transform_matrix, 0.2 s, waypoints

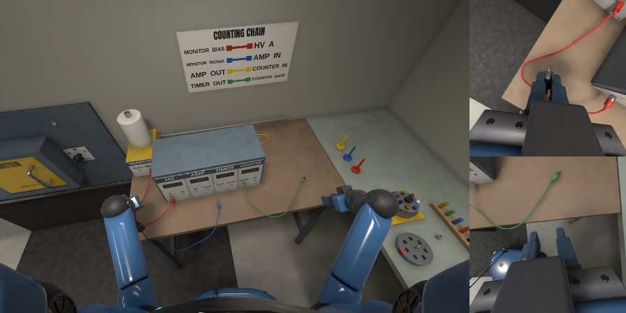R 439 -354 190, 49 14 -86, 26 -97 -1, 28. L 445 401 103, 39 26 -88, 56 -83 0, 12. Base. Head 0 52. Camera 97 -15 876, 62 1 -79, 0 -100 -1
right matrix: 0.830 0.259 0.493 0.439 0.216 -0.966 0.143 -0.354 0.514 -0.012 -0.858 0.190; gripper: 0.028
left matrix: 0.732 0.560 0.388 0.445 0.497 -0.828 0.259 0.401 0.467 0.004 -0.884 0.103; gripper: 0.012
base: 0.000 0.000 0.000
head: -0.001 0.909

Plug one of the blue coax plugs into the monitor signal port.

right matrix: 0.830 0.259 0.493 0.439 0.216 -0.966 0.142 -0.354 0.513 -0.012 -0.858 0.190
left matrix: 0.799 0.424 0.426 0.476 0.372 -0.906 0.203 0.417 0.472 -0.004 -0.882 0.103; gripper: 0.000
head: 0.000 0.910
